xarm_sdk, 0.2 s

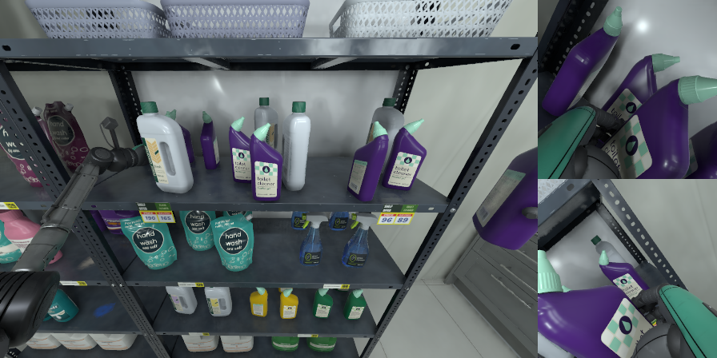R 334 -390 146, 55 80 -25, 82 -57 0, 80, tips 14 -1 126, 20 93 126, 3 93 126, -13 94 122, -27 92 108. L 725 358 82, 53 -81 -27, -84 -55 0, 80, tips 14 -1 125, 21 -96 127, 3 -95 126, -13 -94 121, -28 -95 107. Base. Camera 96 1 299, 89 1 -46, 1 -100 0
right.set_servo_cartesian([334.0, -390.2, 146.3, 179.6, -75.6, 55.6])
right.set_gripper_position(707)
right.move_thumb(14.0, -1.5, 125.7)
right.move_index(20.0, 93.2, 126.3)
right.move_middle(3.4, 93.5, 126.2)
right.move_ring(-13.5, 93.7, 121.9)
right.move_little(-27.3, 91.9, 108.0)
left.set_servo_cartesian([725.3, 357.5, 82.3, 179.4, -74.5, -56.3])
left.set_gripper_position(707)
left.move_thumb(13.7, -0.8, 125.2)
left.move_index(20.8, -96.5, 127.0)
left.move_middle(3.3, -94.9, 125.6)
left.move_ring(-12.6, -94.4, 121.4)
left.move_little(-27.6, -95.0, 106.6)
base.move(0.0, 0.0, 0.0)

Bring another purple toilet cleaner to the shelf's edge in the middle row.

right.set_servo_cartesian([331.7, -390.2, 147.8, 179.2, -75.7, 56.0])
right.set_gripper_position(574)
right.move_thumb(16.4, 20.5, 127.7)
right.move_index(20.4, 80.3, 127.3)
right.move_middle(4.2, 83.4, 125.9)
right.move_ring(-13.0, 90.2, 122.3)
right.move_little(-27.4, 91.9, 108.1)
left.set_servo_cartesian([705.6, 378.4, 100.0, 180.9, -74.8, -56.3])
left.set_gripper_position(575)
left.move_thumb(15.9, -26.6, 124.9)
left.move_index(20.7, -85.3, 128.5)
left.move_middle(3.7, -86.5, 125.3)
left.move_ring(-11.8, -88.9, 121.6)
left.move_little(-27.6, -95.1, 106.6)
base.move(-0.1, -0.1, 0.0)
